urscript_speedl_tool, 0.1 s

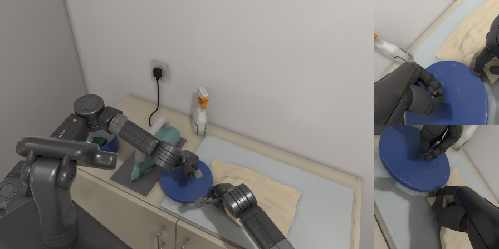R 142 824 487, 1 100 -4, -7 4 100, 0, tips 33 78 94, 29 110 121, 5 40 64, -10 38 59, -22 37 55. L 37 797 596, 0 100 0, -58 0 -81, 6, tips 15 -37 124, 22 -53 125, 3 -62 124, -12 -53 121, -27 -55 109. Camera 836, 3 68 74, 100 -4 0

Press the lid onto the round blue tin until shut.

speedl(in_tool([0.003, 0.003, 0.012, 0.00, 0.00, 0.00]), a=5) # right
rq_move(255) # right
set_thumb([0.000, 0.000, 0.000]) # right
set_index([0.000, 0.000, 0.000]) # right
set_middle([0.000, 0.000, 0.000]) # right
set_ring([0.000, 0.000, 0.000]) # right
set_little([0.000, 0.000, 0.000]) # right
speedl(in_tool([0.000, 0.000, 0.000, 0.00, 0.00, 0.00]), a=5) # left
rq_move(255) # left
set_thumb([0.000, 0.000, 0.000]) # left
set_index([0.000, 0.000, 0.000]) # left
set_middle([0.000, 0.000, 0.000]) # left
set_ring([0.000, 0.000, 0.000]) # left
set_little([0.000, 0.000, 0.000]) # left
